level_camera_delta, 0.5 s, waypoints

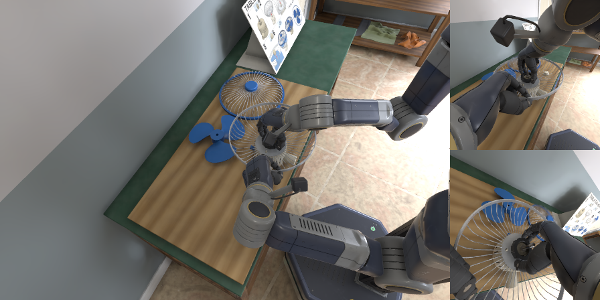R 80 634 449, 1 100 0, -56 1 83, 53, tips 15 13 124, 24 81 126, 7 81 125, -10 43 56, -22 42 51. L 81 609 324, 50 80 34, 36 17 -92, 0, tips 18 -40 124, 19 -52 125, 7 -45 63, -10 -43 56, -22 -41 51. Base. Camera 757, -8 83 55, 100 10 0

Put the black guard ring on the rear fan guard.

R502500500499395500509t499495500i500504500m500503500r500498506l501498507 L500499501500499500500t504487495i501514494m500500500r500500500l500500500 B500500500
